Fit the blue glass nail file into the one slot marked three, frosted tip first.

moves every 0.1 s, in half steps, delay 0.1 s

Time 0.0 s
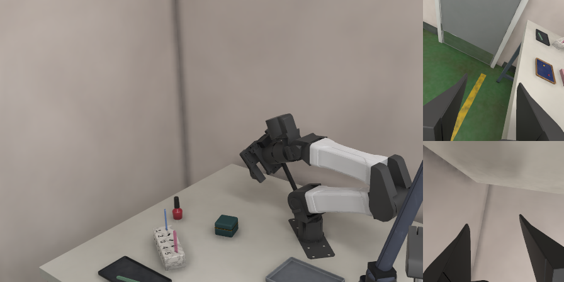C523 R527680627454541579432540439074 L518681404418531547541475588075

hold
R499498499496508501500
R495496497491518502494
R474490486481530506500
R445476471474538513495
R422462457468544515500
R407458447465548512494
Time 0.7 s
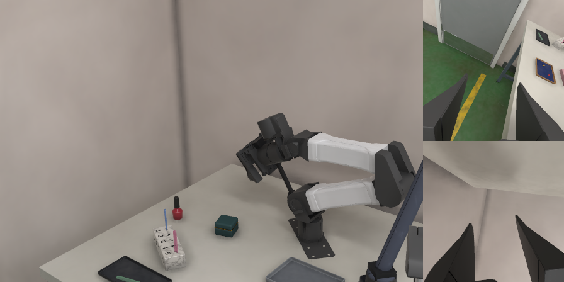C523 R523681625456547576431536438063 L518681404418531547541475588075

R404462444464552508500
R406466439464552502494
R407472432462550499500
R408476424460546498495
R409480413459544499500
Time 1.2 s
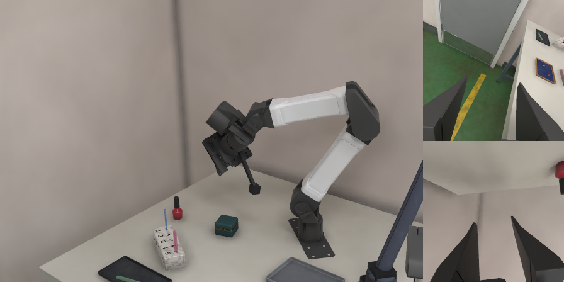C523 R500674614467563571421522443051 L518681404418531547541475588075

R409486401457544500494
R414498389457542500500
R422512377456542499495
R434526366455540497500
R447536360455538497494
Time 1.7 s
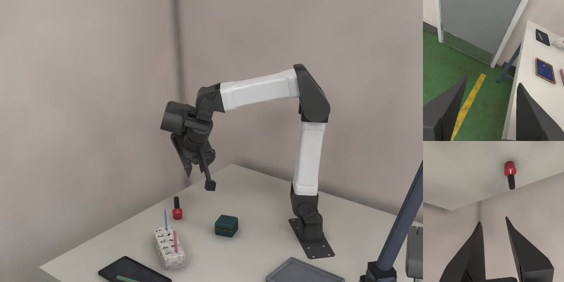C523 R479670598478576561411509456035 L518681404418531547541475588075

R457542362456534496500
R462544368461530495500
R468538386466524495500
R473532409473518494500
R484522437480514496500
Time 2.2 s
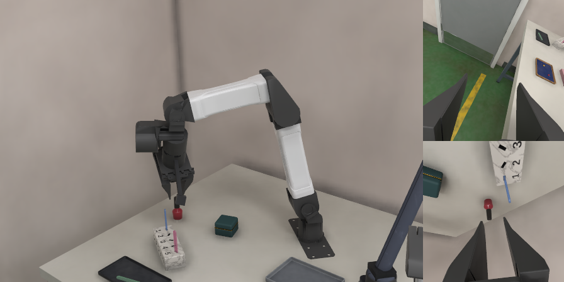C523 R469676577486587546405502468029 L518681404418531547541475588075

hold
R497506476
hold
hold
hold
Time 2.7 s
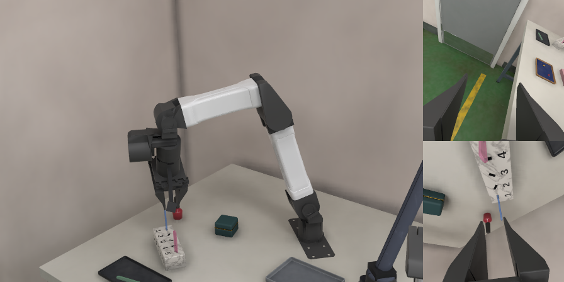C523 R467679570489591541404501473029 L518681404418531547541475588075

R480504507503498503500
R463508525509494508500
R458518537513492512500
R459534547515490514500
R470564554514492506500
R486592556513494496500
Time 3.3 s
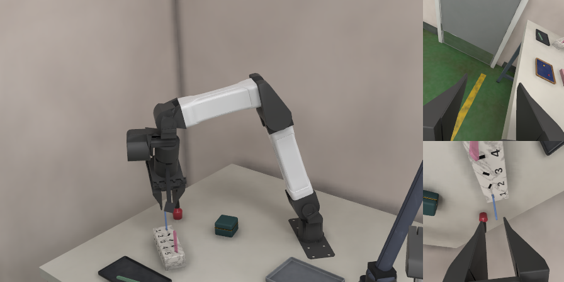C523 R464679572485589542404498471029 L518681404418531547541475588075

R492582548510496493500
R489562536
R487544525507498496500
hold
hold
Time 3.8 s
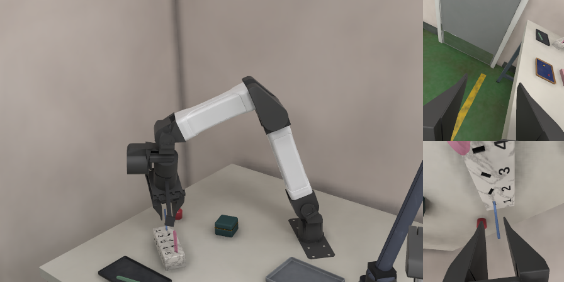C523 R463691579487588545405501470029 L518681404418531547541475588075

R498516513
hold
hold
R497510505506502500484
R493508498505504503500
R493508495505506503500
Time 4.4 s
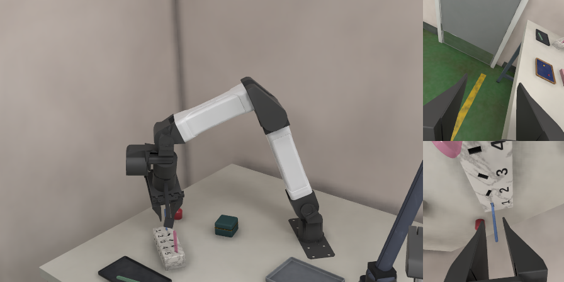C523 R462691579486588545405501470016 L518681404418531547541475588075

hold
R495508497
R496508498504504502500
hold
R496508501504502502486
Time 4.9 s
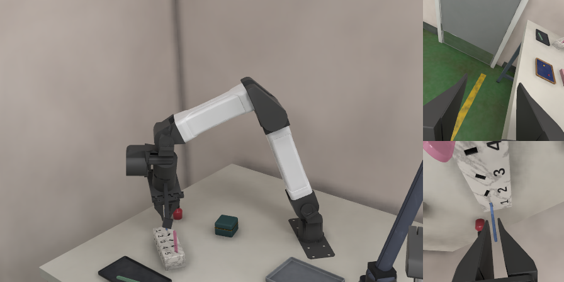C523 R462691578486588546404500471013 L518681404418531547541475588075

hold
hold
hold
hold
hold
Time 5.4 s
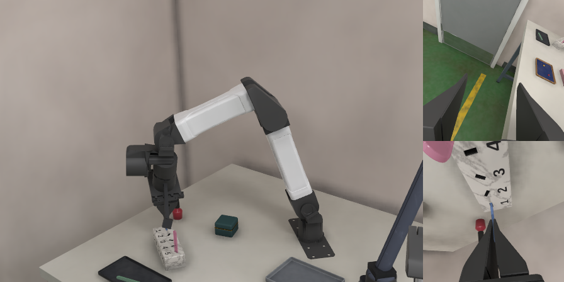C523 R462691578486588546404499472002 L518681404418531547541475588075

R497484500507502505500
R499460499509502508500
R501444499
R504428499
R499416501507502510500
R494414500504500510500
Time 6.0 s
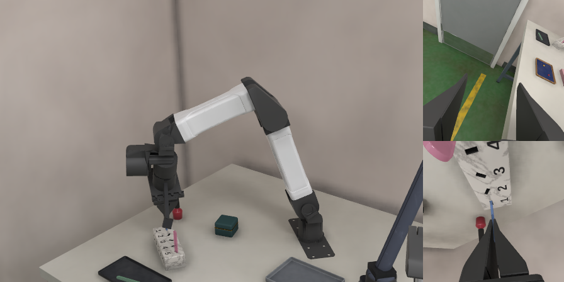C523 R462689578486586548404500472002 L518681404418531547541475588075

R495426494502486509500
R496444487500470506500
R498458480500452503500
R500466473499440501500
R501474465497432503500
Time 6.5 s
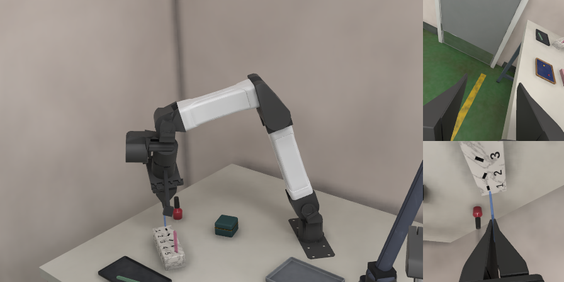C523 R462680577481586548406499466002 L518681404418531547541475588075

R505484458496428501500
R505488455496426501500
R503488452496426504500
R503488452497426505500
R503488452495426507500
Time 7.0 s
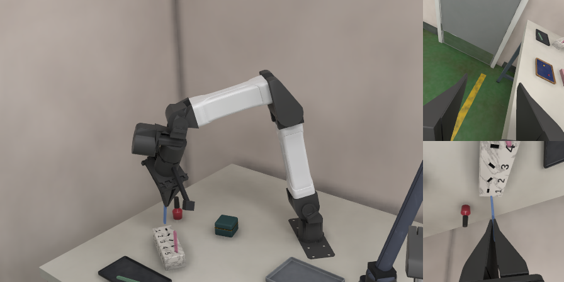C523 R463678573468587538423500436001 L518681404418531547541475588075

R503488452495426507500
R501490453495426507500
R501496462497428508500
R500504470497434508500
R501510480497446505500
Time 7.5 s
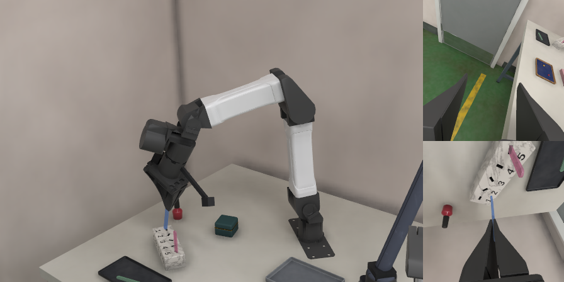C523 R465678567456587523451498413001 L518681404418531547541475588075

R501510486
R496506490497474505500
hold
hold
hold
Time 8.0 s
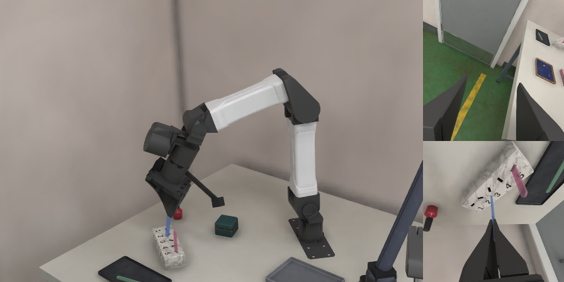C523 R466681565453587513470498405001 L518681404418531547541475588075

R497490497
hold
hold
R508500500495496488500
R514506501493496474500
R508506503491496465500
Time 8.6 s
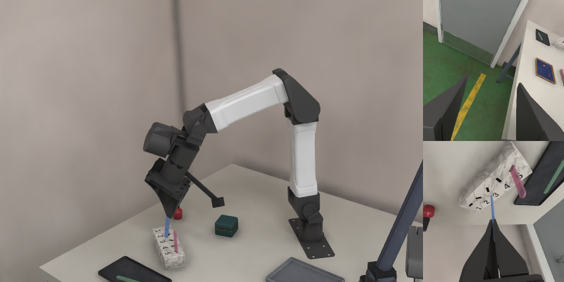C523 R465681564452587511472497404002 L518681404418531547541475588075

R497506505492496464500
R497508505492496470500
hold
hold
hold
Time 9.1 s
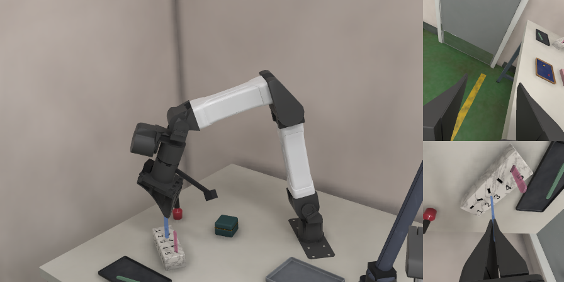C523 R464682565465593508472498404002 L518681404418531547541475588075

hold
R501498499499498496500
R497498500
hold
hold
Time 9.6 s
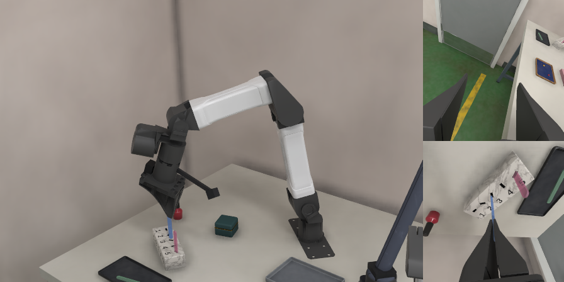C523 R466682565467594507472498404002 L518681404418531547541475588075

R496502498497502497500
R496506496497508497500
R497512497496508496500
R497518497497508494500
R497522497498506491500
R499526499
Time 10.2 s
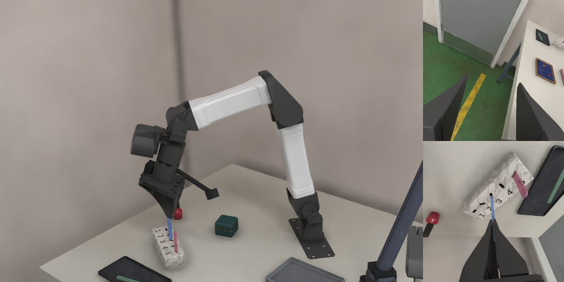C523 R466682565468594508471498404002 L518681404418531547541475588075

R497522500498504491500
hold
hold
hold
hold
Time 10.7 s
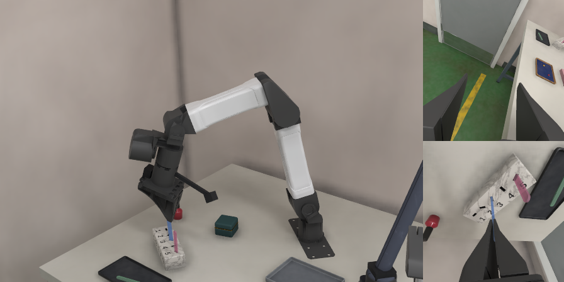C523 R465685565470595508470499405002 L518681404418531547541475588075

hold
R496502498497502503500
R493500498497502508500
R490510498497502511500
R492522497496502514500
R496528498497502511500
R499524499
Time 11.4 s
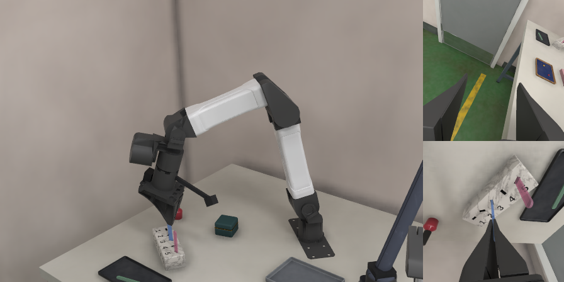C523 R466688565470595508470498405002 L518681404418531547541475588075

R499512499
hold
hold
hold
hold
R496486493497502505512
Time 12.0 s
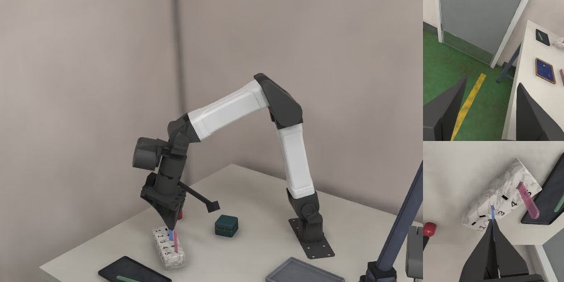C523 R466690565467594507470497405002 L518681404418531547541475588075

R496474490497500508522
R498472489
R498470491
R504460496500502506500
R514450498501504504500
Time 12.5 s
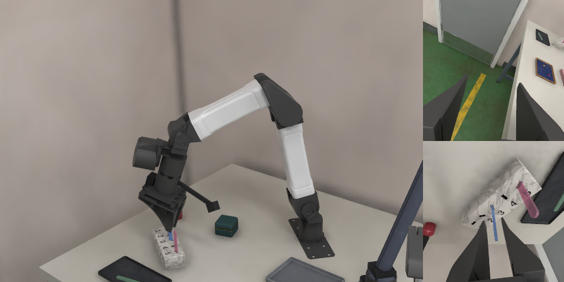C523 R466690564467594507471497404024 L518681404418531547541475588075

R526426496503504503500
R530404492
R526396490
R520406490502502509500
R517432495
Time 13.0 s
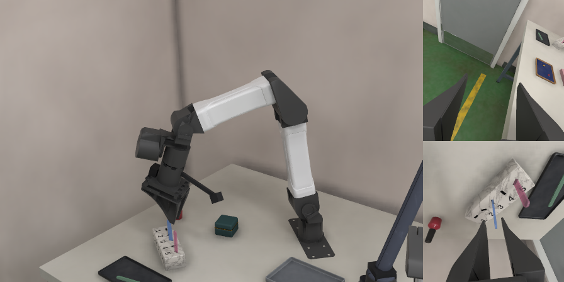C523 R468682563466594507470497405024 L518681404418531547541475588075

hold
hold
hold
hold
hold
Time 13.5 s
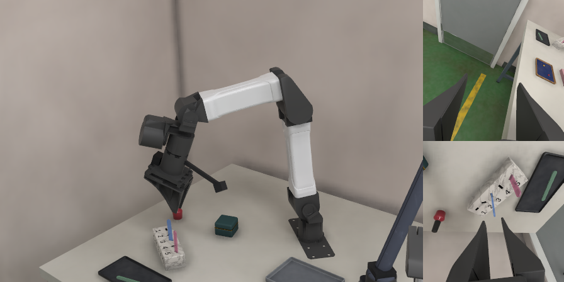C523 R470676563466594508470497405024 L518681404418531547541475588075

hold
hold
hold
hold
hold
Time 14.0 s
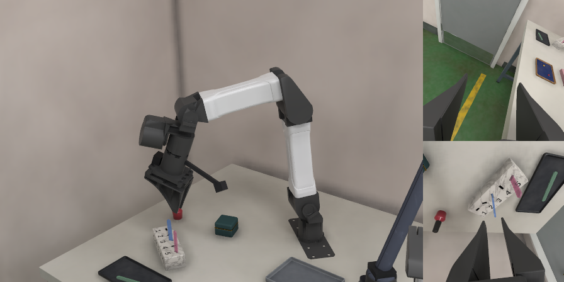C523 R471676563466594508470497405024 L518681404418531547541475588075

hold
hold
hold
hold
hold
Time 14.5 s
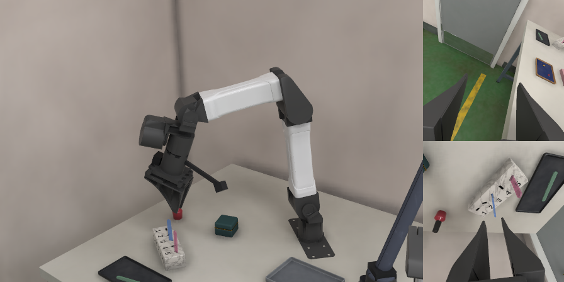C523 R471676563466594508470497405024 L518681404418531547541475588075

done
